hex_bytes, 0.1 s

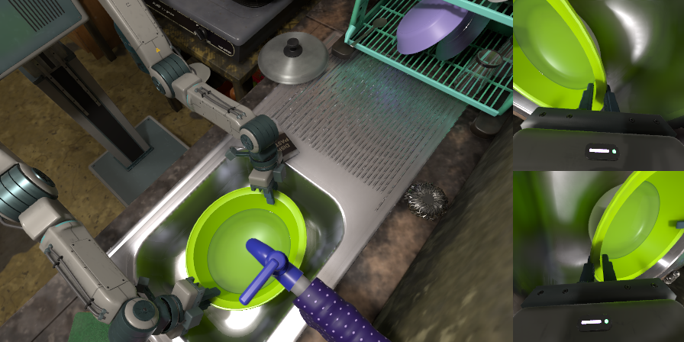R -166 749 29, 48 84 25, 42 -48 77, 13. L -18 754 279, 10 92 -38, 37 32 87, 18. Camera 1593, -7 90 43, 100 8 0

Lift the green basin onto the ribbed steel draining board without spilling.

7D986677F800800800FFC7CA7E2760800800800FFF
